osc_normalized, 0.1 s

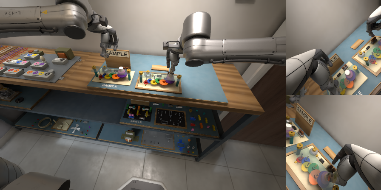R 626 -39 969, 0 0 -100, 97 26 0, 18, tips 15 28 132, 16 76 136, 7 47 80, -11 43 71. L 603 236 1036, 0 0 -100, -98 18 0, 30, tips 14 -18 123, 16 -83 125, 7 -47 80, -11 -43 71. Base. Camera 127 13 1298, 67 11 -73, 16 -99 0

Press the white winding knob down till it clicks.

[0.002, 0.000, -0.002, 0.000, 0.000, 0.000, 0.63, 0.000, 0.000, 0.000, 0.000, 0.000, 0.000, 0.000, 0.000, 0.000, 0.000, 0.000, 0.000, 0.002, 0.000, -0.001, 0.000, 0.000, 0.000, 0.41, 0.000, 0.000, 0.000, 0.000, 0.000, 0.000, 0.000, 0.000, 0.000, 0.000, 0.000, 0.000, 0.000, 0.000, 0.000]
